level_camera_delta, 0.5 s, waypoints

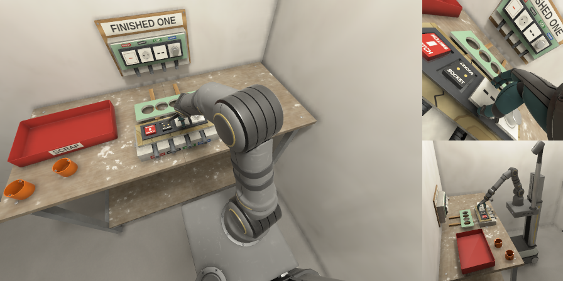R -132 555 498, -2 100 3, -34 -4 94, 52, tips 13 8 105, 19 72 105, 6 73 105. Base. Camera 641, 0 82 57, 100 0 0

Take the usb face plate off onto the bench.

R501500500505500502485t505546483i498474495m499476493
